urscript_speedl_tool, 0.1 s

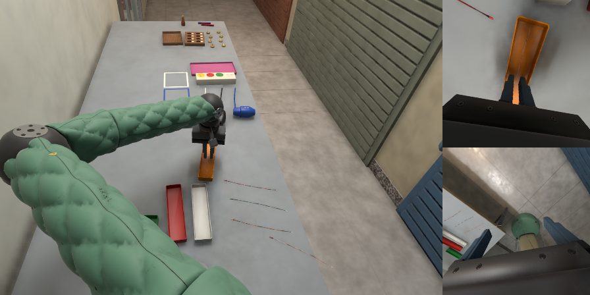R 543 380 407, 0 100 0, 89 0 -45, 110. L -11 725 726, 0 100 0, -100 0 5, 12. Camera 751, 3 69 73, 100 -5 0

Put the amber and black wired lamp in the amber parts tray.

speedl(in_tool([0.000, 0.000, 0.000, 0.00, 0.00, 0.00]), a=5) # right
rq_move(0) # right
speedl(in_tool([0.007, -0.006, -0.129, 0.00, -0.04, 0.05]), a=5) # left
rq_move(228) # left
